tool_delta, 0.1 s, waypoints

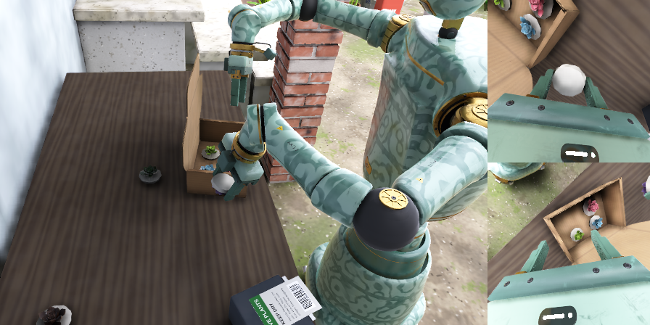R 29 562 948, -1 91 -41, -24 -40 -89, 82. L 3 606 644, -33 93 16, 43 30 -85, 57. Base. Camera 721, 5 64 77, 100 -8 0

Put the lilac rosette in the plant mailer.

R506524494477522517501 L512478472532500516499 B500500500
